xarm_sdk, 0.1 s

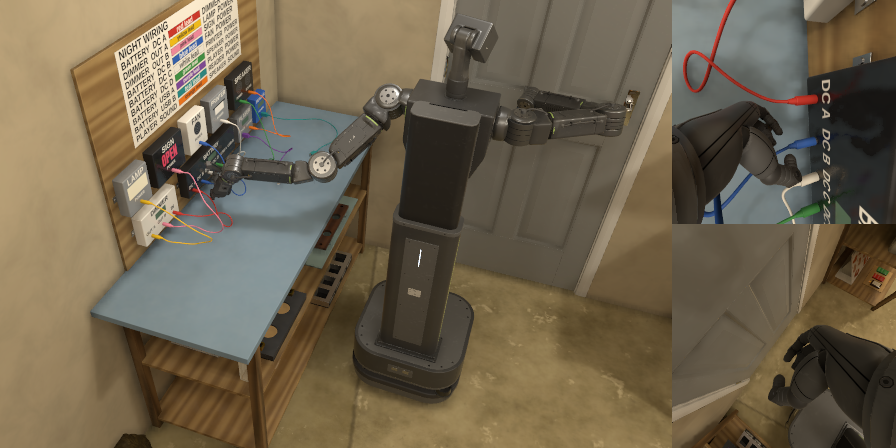R 463 -187 944, 34 62 -71, 21 -78 -58, 12, tips 14 22 91, 14 56 92, 6 37 63, -8 34 56, -18 33 50. L -166 778 839, 61 72 -33, 47 1 88, 19, tips 14 -17 91, 14 -62 91, 5 -36 62, -8 -34 56, -18 -33 50. Base. Camera -1674 -212 2120, 73 25 -64, 34 -94 3
right.set_servo_cartesian([463.2, -187.3, 943.9, -140.5, -23.3, -2.8])
right.set_gripper_position(125)
right.move_thumb(14.0, 22.1, 90.8)
right.move_index(14.3, 56.4, 91.7)
right.move_middle(5.5, 36.6, 62.7)
right.move_ring(-8.5, 33.8, 55.7)
right.move_little(-17.6, 32.5, 50.0)
left.set_servo_cartesian([-166.2, 777.8, 839.0, 110.8, -19.3, 132.3])
left.set_gripper_position(203)
left.move_thumb(14.0, -17.2, 90.5)
left.move_index(13.7, -61.8, 91.3)
left.move_middle(5.4, -36.4, 62.1)
left.move_ring(-8.3, -33.7, 55.5)
left.move_little(-18.1, -32.7, 49.9)
base.move(0.0, 0.0, 0.0)

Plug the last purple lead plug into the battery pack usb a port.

right.set_gripper_position(124)
right.move_thumb(14.1, 22.1, 91.0)
right.move_index(14.0, 56.5, 91.7)
right.move_middle(5.5, 36.7, 62.1)
right.move_ring(-8.5, 33.9, 55.8)
right.move_little(-18.2, 32.4, 50.2)
left.set_servo_cartesian([-161.7, 788.6, 838.3, 110.8, -19.3, 132.4])
left.set_gripper_position(206)
left.move_thumb(13.1, -16.9, 90.5)
left.move_index(13.3, -61.8, 91.2)
left.move_middle(5.4, -36.5, 62.0)
left.move_ring(-8.4, -33.9, 55.2)
left.move_little(-18.0, -32.8, 49.8)
base.move(-0.2, 0.1, 0.0)
